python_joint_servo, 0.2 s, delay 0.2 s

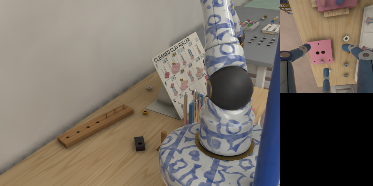R joints 61 48 -27 100 33 41 -58, 133 -472 126, 1 1 -100, 67 -75 0, 89, tips 0 -53 146, 45 26 146, -45 26 147. Torso joints 585. Base. Camera -45 716 785, 39 -78 -48, -90 -42 -5
arm.servo_j([1.071, 0.842, -0.479, 1.741, 0.573, 0.715, -1.019])
arm.gripper.move(0.089)
arm.move_thumb(0.000, -0.053, 0.146)
arm.move_index(0.045, 0.026, 0.146)
arm.move_middle(-0.045, 0.026, 0.147)
torso.move(0.585)
base.move(0.000, 0.000, 0.000)

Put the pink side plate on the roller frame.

arm.servo_j([1.170, 0.965, -0.438, 1.626, 0.599, 0.692, -1.155])
arm.gripper.move(0.104)
arm.move_thumb(0.000, -0.059, 0.147)
arm.move_index(0.051, 0.030, 0.146)
arm.move_middle(-0.051, 0.030, 0.147)
